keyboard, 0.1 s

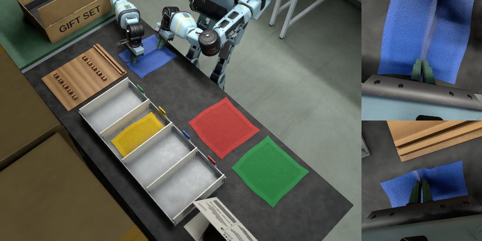R -261 1466 1212, -16 98 -13, -61 0 79, 6. L -121 1465 1318, -33 91 -24, -61 -1 79, 7. Base. Camera 1479, 0 87 50, 100 0 0

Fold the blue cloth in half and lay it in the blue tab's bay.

R> r6 z2 L> r5
